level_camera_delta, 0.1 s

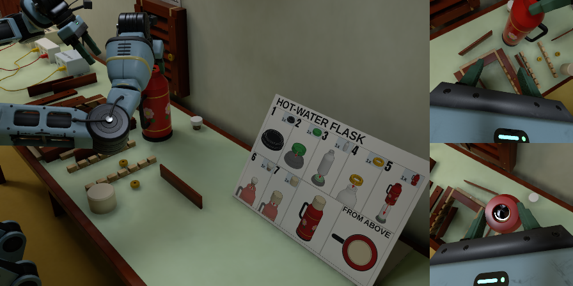R -200 498 1188, 6 82 57, 99 1 -11, 62. L -386 475 1242, 51 86 0, 1 0 -100, 70. Base. Camera 740, 0 54 84, 100 0 0

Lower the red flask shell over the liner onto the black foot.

R500501500500500500524 L500500500 B500500500
